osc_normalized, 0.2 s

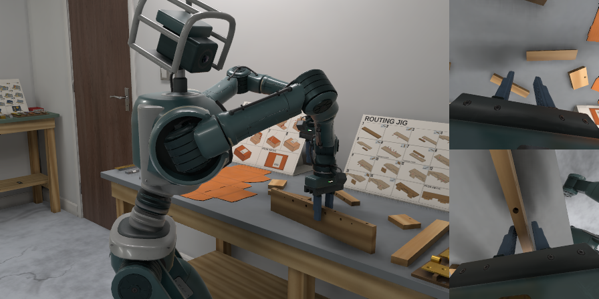R 432 22 51, -1 0 -100, -87 -49 1, 31. L 472 289 150, 0 0 -100, -48 88 0, 40. Base. Camera 55 -1322 542, 7 98 -21, 100 -7 -1

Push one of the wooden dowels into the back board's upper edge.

[0.000, 0.000, 0.000, 0.000, 0.000, 0.000, 0.31, 0.000, 0.000, 0.000, 0.000, 0.000, 0.000, 0.27, 0.000, 0.000, 0.000]
